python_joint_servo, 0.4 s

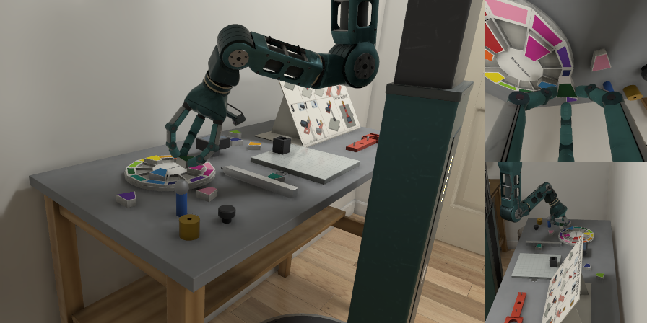R joints -55 -14 118 -33 -89 -68, 290 222 77, 19 43 -88, -65 73 21, 27, tips 0 -24 152, 22 13 152, -14 8 149. Torso joints 775. Base. Camera -220 762 317, 53 -79 -32, -82 -57 5
arm.servo_j([-0.965, -0.251, 2.054, -0.575, -1.558, -1.194])
arm.gripper.move(0.027)
arm.move_thumb(0.000, -0.024, 0.152)
arm.move_index(0.022, 0.013, 0.152)
arm.move_middle(-0.014, 0.008, 0.149)
torso.move(0.775)
base.move(0.000, 0.000, 0.000)

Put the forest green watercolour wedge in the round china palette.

arm.servo_j([-0.793, -0.039, 1.841, -0.568, -1.567, -1.118])
arm.gripper.move(0.012)
arm.move_thumb(0.000, -0.016, 0.150)
arm.move_index(0.012, 0.008, 0.149)
